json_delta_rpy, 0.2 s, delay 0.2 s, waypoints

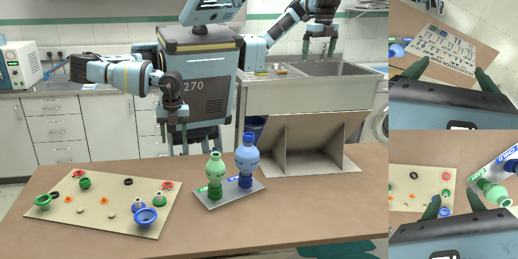R 399 -221 221, 1 0 -100, 23 97 1, 61. L 339 391 463, 0 0 -100, 0 100 0, 110. Base. Camera 1298 -424 700, -86 27 -43, 30 95 -1

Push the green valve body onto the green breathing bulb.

{"right": {"position": {"x": -17.5, "y": -57.3, "z": -18.0}, "rotation": {"roll": -0.5, "pitch": 0.2, "yaw": -0.5}}, "left": {"position": {"x": 0.2, "y": 0.1, "z": -0.5}, "rotation": {"roll": 0.0, "pitch": -0.1, "yaw": 0.0}}, "base": {"forward": -0.4, "left": -0.2, "turn_left": 0.0}}
